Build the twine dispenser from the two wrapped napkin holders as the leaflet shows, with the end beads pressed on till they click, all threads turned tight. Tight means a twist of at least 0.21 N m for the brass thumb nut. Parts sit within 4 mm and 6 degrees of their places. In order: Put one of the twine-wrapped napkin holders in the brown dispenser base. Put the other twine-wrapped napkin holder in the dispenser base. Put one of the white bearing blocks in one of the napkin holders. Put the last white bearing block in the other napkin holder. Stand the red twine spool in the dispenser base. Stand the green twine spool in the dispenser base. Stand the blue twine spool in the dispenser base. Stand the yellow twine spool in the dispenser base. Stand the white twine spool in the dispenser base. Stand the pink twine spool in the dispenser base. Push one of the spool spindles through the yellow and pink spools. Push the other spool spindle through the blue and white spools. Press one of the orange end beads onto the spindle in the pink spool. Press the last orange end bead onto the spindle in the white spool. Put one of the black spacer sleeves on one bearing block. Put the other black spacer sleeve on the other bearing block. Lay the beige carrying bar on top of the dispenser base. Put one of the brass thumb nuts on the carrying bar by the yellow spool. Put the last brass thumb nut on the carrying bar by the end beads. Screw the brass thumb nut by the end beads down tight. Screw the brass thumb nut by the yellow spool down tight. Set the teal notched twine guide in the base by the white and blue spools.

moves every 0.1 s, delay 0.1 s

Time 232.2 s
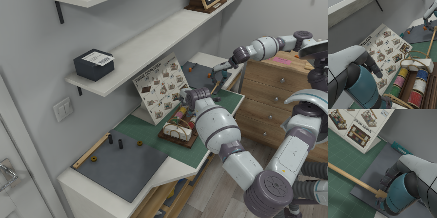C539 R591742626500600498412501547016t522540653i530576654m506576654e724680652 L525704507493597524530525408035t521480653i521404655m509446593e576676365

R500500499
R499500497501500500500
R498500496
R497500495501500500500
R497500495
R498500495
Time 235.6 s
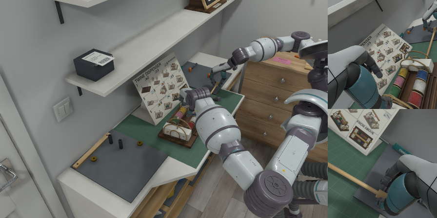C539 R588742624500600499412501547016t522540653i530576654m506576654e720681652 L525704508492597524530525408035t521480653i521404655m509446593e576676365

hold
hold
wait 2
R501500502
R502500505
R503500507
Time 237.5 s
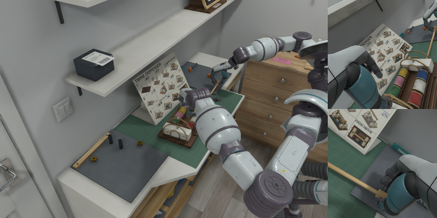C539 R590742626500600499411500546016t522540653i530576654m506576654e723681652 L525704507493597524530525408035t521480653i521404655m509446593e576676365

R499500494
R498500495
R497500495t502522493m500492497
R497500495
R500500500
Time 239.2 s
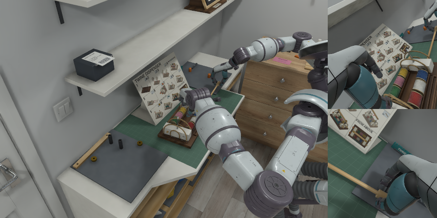C539 R591742625500600499412500547016t522540653i530576654m506576654e723682652 L525704507493597524530525408035t521480653i521404655m509446593e576676365

R500500500501500500500
hold
hold
hold
R500499500499500500500
R499498499498500501500
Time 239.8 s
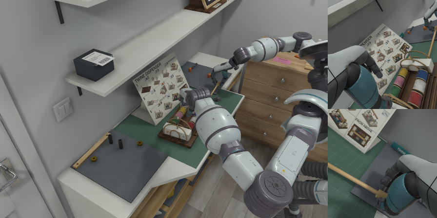C539 R591742625500600500412500547016t522540653i530576654m506576654e723682652 L525704507493597524530525408035t521480653i521404655m509446593e576676365

R497498498498500501500
R497498497498500501500
R497499496
R497500496
R497500495
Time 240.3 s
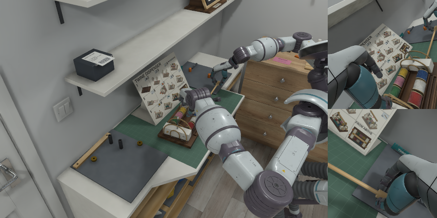C539 R590741624499600497412500547016t522540653i530576654m506576654e723682652 L525704507493597524530525408035t521480653i521404655m509446593e576676365

R497500495
R498500495
R501500500
hold
hold
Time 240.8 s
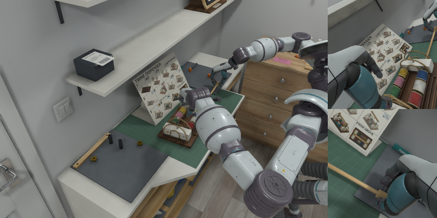C539 R589741623499600497412500547016t521540653i530576654m506576654e722682652 L525704508492597524530525408035t521480653i521404655m509446593e576676365

hold
hold
hold
R501500502
R502500505
R503500507500499500500
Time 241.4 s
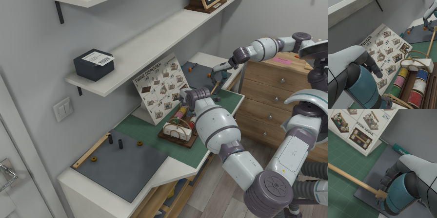C539 R589741624499600497412500547016t522540653i530576654m506576654e722682652 L525704507493597524530525408035t521480653i521404655m509446593e576676365

R503500506
R502500504
hold
hold
hold
R500501499
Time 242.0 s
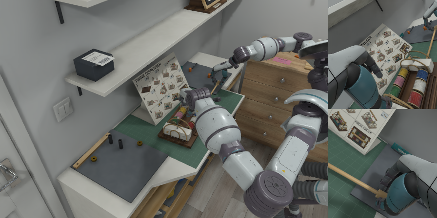C539 R590741626499600497411500546016t522540653i530576654m506576654e724683652 L525704507493597524530525408035t521480653i521404655m509446593e576676365

R499503498501501500500
R499504497501501499500
R498504496501501499500
R498502496
R498501495
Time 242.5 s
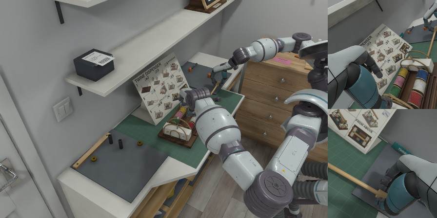C539 R590743625500600499412500547016t522540653i530576654m506576654e723683652 L525704507493597524530525408035t521480653i521404655m509446593e576676365

R497500495
R497500495
R497500495
R500500500
hold
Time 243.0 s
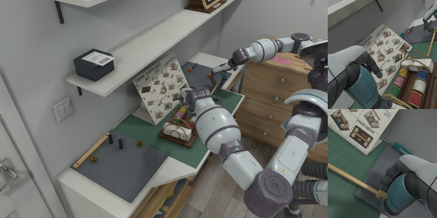C539 R589743623500600499412500547016t521540653i530576654m506576654e721683652 L525704508492597524530525408035t521480653i521404655m509446593e576676365

hold
hold
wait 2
R501500502
R503500504
R504500506
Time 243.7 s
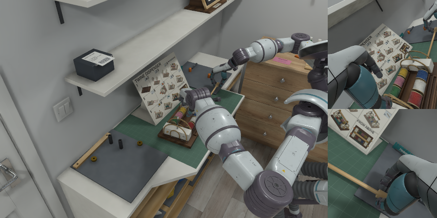C539 R589743623500600499412500547016t522540653i530576654m506576654e721684652 L525704507493597524530525408035t521480653i521404655m509446593e576676365

R504500506
R502500505
hold
hold
hold
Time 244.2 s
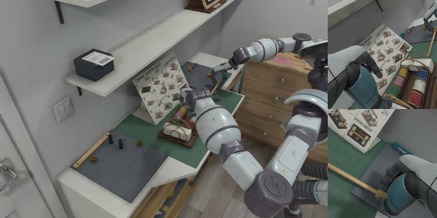C539 R590743626500600499412500547016t522540653i530576654m506576654e723684652 L525704507493597524530525408035t521480653i521404655m509446593e576676365

R500499499501500500500
R498497499
R497496498501501500500
R496496497t504521494i499485495
R496497496
R497498495
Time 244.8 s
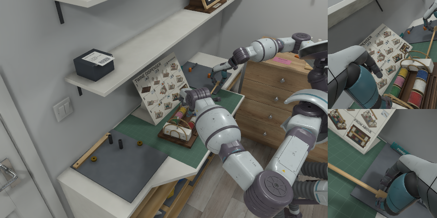C539 R590742625500600500412500548016t522540653i530576654m506576654e722683652 L525704507492597524530525408035t521480653i521404655m509446593e576676365

R497499495
R497500495
R497500495
R501500500
hold
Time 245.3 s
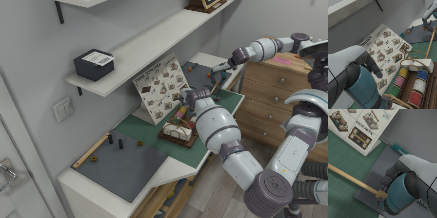C539 R588741623500600500412500548016t521539653i530576654m506576654e720683652 L525704508492597524530525408035t521480653i521404655m509446593e576676365

hold
hold
hold
hold
R501500502t503521493i500487495m500493497
R502500505
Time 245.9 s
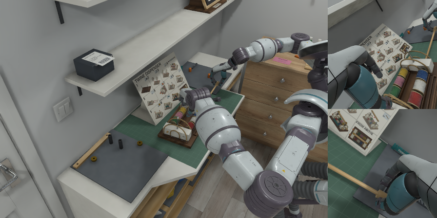C539 R589741624500600500412500548016t522539653i530576654m506576654e720683652 L525704507493597524530525408035t521480653i521404655m509446593e576676365

R503500507
R503500507
hold
hold
hold
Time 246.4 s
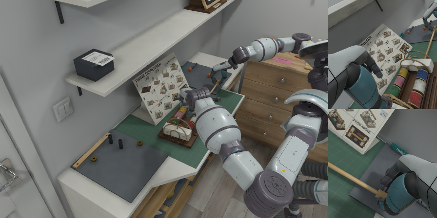C539 R590741626500600500412500548016t522539653i530576654m506576654e722684652 L525704507492597524530525408035t521480653i521404655m509446593e576676365

R500500500500500499500
R501502499
R501503497
R502503496
R501503496501499500500
R501502496
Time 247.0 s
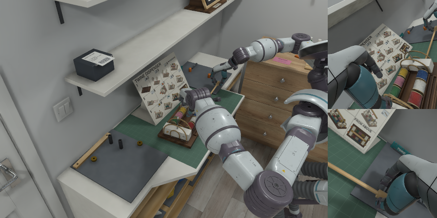C539 R590742625501600500412501548016t522539653i530576654m506576654e722684652 L525704507493597524530525408035t521480653i521404655m509446593e576676365

R499502495
R498500496
R498501496500500499500
R498500496
R497500495
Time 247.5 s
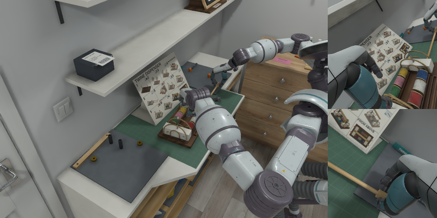C539 R590743623501600501412501547016t522539653i530576654m506576654e721684652 L525704507493597524530525408035t521480653i521404655m509446593e576676365

R500500500
hold
hold
hold
hold
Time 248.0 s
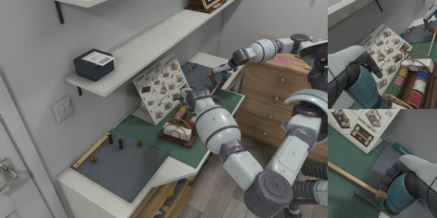C539 R590743623502600501412501547016t522539653i530576654m506576654e720684652 L525704507492597524530525408035t521480653i521404655m509446593e576676365

hold
R501499502
R502499505500500501500
R503499507
R504500507
hold
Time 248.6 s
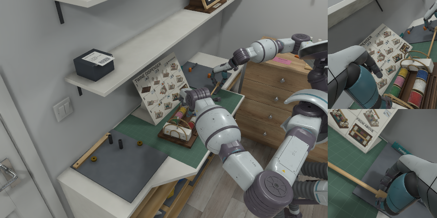C539 R591743625501600501412500547016t522539653i530576654m506576654e722685652 L525704507493597524530525408035t521480653i521404655m509446593e576676365

hold
hold
L490500505500507500500
L481500510500514500500
L474501514500518499500
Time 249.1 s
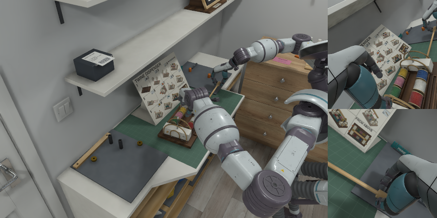C539 R591742625501600501412500547016t522539653i530576654m506576654e723685652 L523704508494597524524525406035t521480653i521404655m509446593e575676366

L474502515499518499500
L475501514499518500500
L476499514500517500500
L476499513500517500500
L477500513500516500500
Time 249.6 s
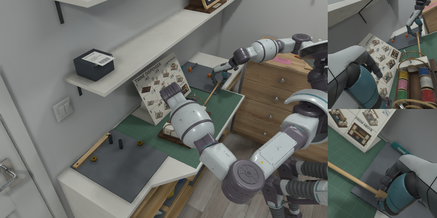C539 R591742625501600501412500547016t522539653i530576654m506576654e723685652 L511704515502597525495525403035t521480653i521404655m509446593e561679379

Rt502522493i499486495 L485501509500511500500
hold
L500499500
hold
hold
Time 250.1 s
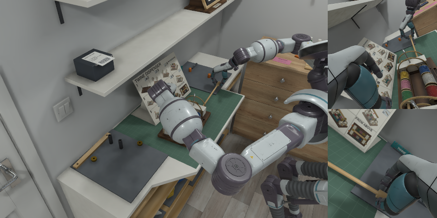C539 R591742625501600501412500547016t522539653i529576654m506576654e723685652 L506704518505597524482525405035t521480653i521404655m509446593e554681388

hold
hold
L499500501
hold
hold
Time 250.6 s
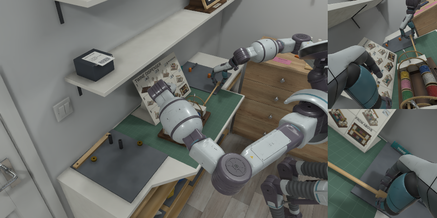C539 R591743625501600501412500547016t522539653i529576654m506576654e723685652 L506704519505597524482525405035t521480653i521404655m509446593e554681388

hold
R500499502498498501500
R500497504496497502500
R500497504496497502500 L500500500
hold
hold
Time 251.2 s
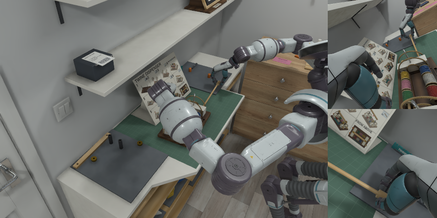C539 R591742626499600497410500544016t522539653i529576654m506576654e725685652 L506704519505597524482525405035t521480653i521404655m509446593e553681389

hold
hold
hold
R499500498
R498500496
R497500495499500501500
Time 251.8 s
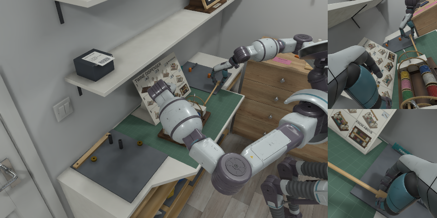C539 R591742626499600497410500544016t522539653i529576654m506576654e725685652 L506704519505597524482525405035t521480653i521404655m509446593e553681389

R497499495
R498500496
R498500495
R498500495
R497500495
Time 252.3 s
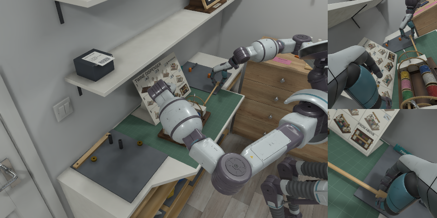C539 R589742623498600496410500544016t522539653i529576654m506576654e724686652 L506704519505597524482525405035t521480653i521404655m509446593e553681389

R497500495
R498500496
R499500497
hold
hold
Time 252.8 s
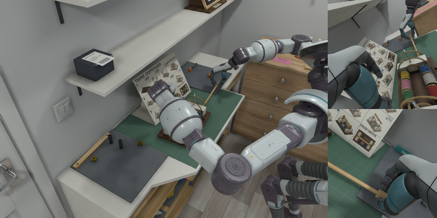C539 R588742622498600496410500544016t522539653i529576654m506576654e722686652 L506704519505597524482525405035t521480653i521404655m509446593e553681389

hold
R493501488t501517495i500489496m500495498e488497499
R487502475t500513496i500491497m500496499e479498499
R482501467t500510497i500493498m500497499e471499498
R482501468t500508498i500494498e470501497
R482500468t500508498i500495498m501498499e470501496
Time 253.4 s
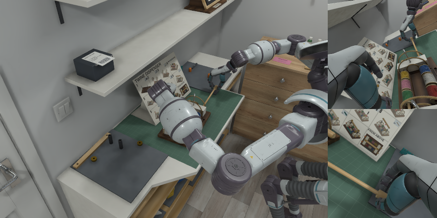C539 R583742612498600496410500544017t521539653i530576654m505576655e715686652 L506704519505597524482525405035t521480653i521404655m509446593e553681389

R483500467t500507498i500496499e469501495
R483500467t500506498i500497499e469501494
R482500466e467500493
R482500466t500506499m500498499e467500492
R482500466t500505499i500497499e465501490
